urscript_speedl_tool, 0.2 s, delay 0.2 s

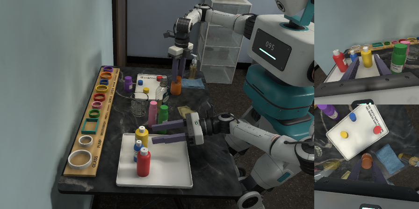R 142 620 1153, 0 100 0, 69 0 73, 39. L 37 635 736, -97 25 -1, -1 0 100, 59. Base. Camera 710, 4 56 82, 100 -7 0

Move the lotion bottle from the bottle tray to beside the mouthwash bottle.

speedl(in_tool([0.000, 0.000, 0.031, 0.00, 0.00, 0.00]), a=5) # right
rq_move(201) # right
speedl(in_tool([0.000, 0.000, 0.000, 0.00, 0.00, 0.00]), a=5) # left
rq_move(139) # left
set_base([0.000, 0.000, 0.00])
